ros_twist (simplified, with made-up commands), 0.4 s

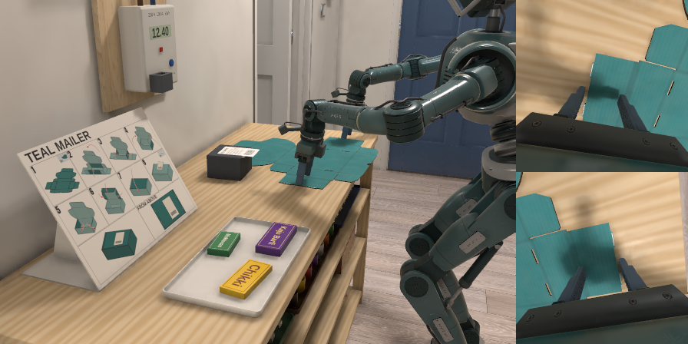R 467 -200 31, 17 5 -98, -7 -100 -6, 60. L 506 290 25, 17 -8 -98, -7 -100 6, 60. Base. Camera 150 1693 556, 32 -89 -34, -94 -34 0

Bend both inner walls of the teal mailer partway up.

right_twist: {linear: {x: 0.000, y: 0.000, z: -0.034}, angular: {x: 0.00, y: 0.00, z: 0.00}}
right_gripper: {position: 0.060}
left_twist: {linear: {x: -0.002, y: 0.000, z: -0.037}, angular: {x: 0.00, y: 0.00, z: -0.01}}
left_gripper: {position: 0.060}
cmd_vel: {linear: {x: 0.000, y: 0.000}, angular: {z: 0.000}}
